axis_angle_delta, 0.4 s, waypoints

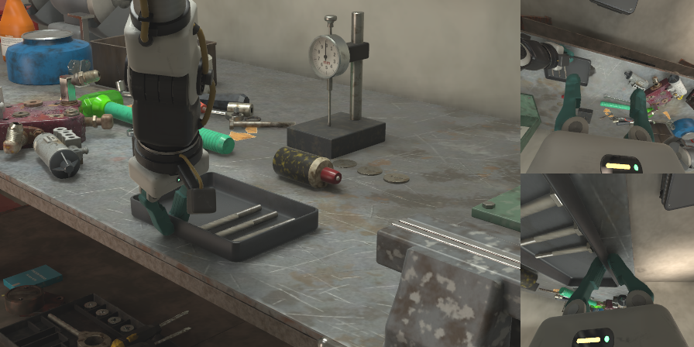R 469 -110 22, 20 31 -93, -98 4 -20, 2. L 401 23 278, 0 0 -100, 0 100 0, 72. Camera -29 -799 373, 64 69 -33, 73 -68 -2

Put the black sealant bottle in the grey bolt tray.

right position: 0.1 0.0 0.1; rotation: 0.35 -0.92 0.16 0.1; gripper: 2.5
left position: 0.1 0.0 0.0
